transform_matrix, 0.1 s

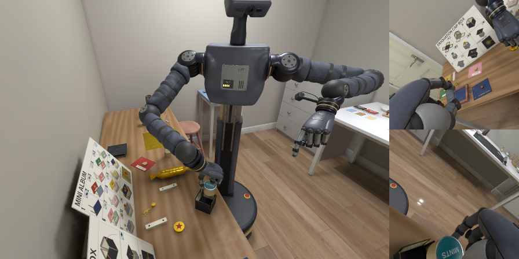R 473 -56 137, 1 0 -100, -48 88 0, 31, tips 15 14 124, 15 75 125, 6 45 62, -10 42 56, -22 42 51. L 453 259 333, 24 4 -97, -75 64 -16, 0, tips 33 -78 95, 29 -110 121, 5 -40 64, -9 -38 59, -21 -38 54. Base. Camera 1036 -13 711, -85 -17 -49, -19 98 0
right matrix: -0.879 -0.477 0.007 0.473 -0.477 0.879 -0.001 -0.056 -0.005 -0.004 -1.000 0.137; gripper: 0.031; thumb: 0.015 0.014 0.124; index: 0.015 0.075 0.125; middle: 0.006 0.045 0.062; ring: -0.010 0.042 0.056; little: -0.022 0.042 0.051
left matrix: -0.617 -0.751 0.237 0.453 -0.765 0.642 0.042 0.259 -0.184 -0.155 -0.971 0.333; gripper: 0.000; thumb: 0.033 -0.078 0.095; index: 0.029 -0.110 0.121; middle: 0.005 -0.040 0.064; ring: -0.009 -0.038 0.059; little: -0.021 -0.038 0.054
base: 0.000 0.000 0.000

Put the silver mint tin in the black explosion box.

right matrix: -0.865 -0.501 0.001 0.471 -0.501 0.865 -0.001 -0.056 -0.001 -0.001 -1.000 0.137; gripper: 0.016; thumb: 0.016 0.029 0.122; index: 0.017 0.060 0.122; ring: -0.011 0.042 0.056; little: -0.021 0.042 0.051
left index: 0.028 -0.110 0.121; ring: -0.009 -0.037 0.059; little: -0.022 -0.038 0.054
